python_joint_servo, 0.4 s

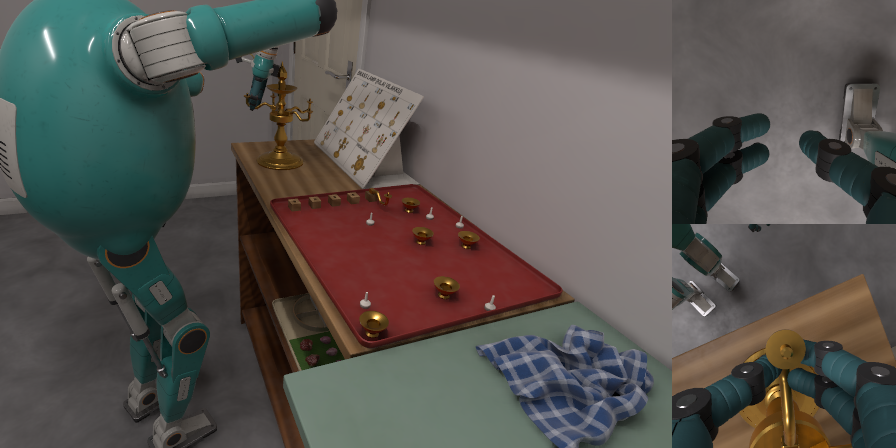R joints 107 32 -87 88 115 -67 25, 412 76 997, -12 25 -96, 68 73 10, 2, tips 0 -10 145, 12 10 146, -12 10 146. L joints 24 44 -97 71 -158 27 -7, 130 330 427, 1 0 -100, 0 -100 0, 20, tips 0 19 146, 12 -18 147, -12 -18 147. Torso joints 486. Base. Camera -337 -1010 1314, 64 60 -48, 71 -70 8
right.servo_j([1.867, 0.560, -1.522, 1.537, 2.005, -1.174, 0.437])
right.gripper.move(0.002)
right.move_thumb(0.000, -0.010, 0.145)
right.move_index(0.012, 0.010, 0.146)
right.move_middle(-0.012, 0.010, 0.146)
left.servo_j([0.413, 0.763, -1.698, 1.232, -2.757, 0.474, -0.130])
left.gripper.move(0.020)
left.move_thumb(0.000, 0.019, 0.146)
left.move_index(0.012, -0.018, 0.147)
left.move_middle(-0.012, -0.018, 0.147)
torso.move(0.486)
base.move(0.000, 0.000, 0.000)

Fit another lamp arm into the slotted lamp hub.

right.servo_j([1.847, 0.556, -1.526, 1.536, 2.001, -1.164, 0.437])
right.gripper.move(0.000)
right.move_thumb(0.000, 0.005, 0.138)
right.move_index(0.012, -0.002, 0.140)
right.move_middle(-0.012, -0.002, 0.140)
left.move_thumb(0.000, 0.019, 0.145)
